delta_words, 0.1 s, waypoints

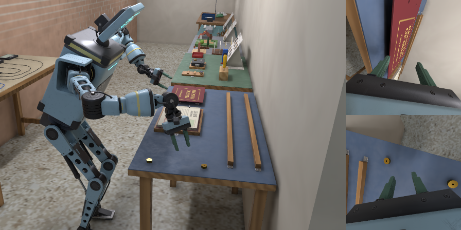R 66 689 1303, 30 94 -18, -90 22 -38, 44. L -7 695 2227, 85 31 -43, 33 -94 -4, 70. Base. Camera 778, 1 39 92, 100 -4 0

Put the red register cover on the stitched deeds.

R right 0 tipaway 0 L right 1 B500500500
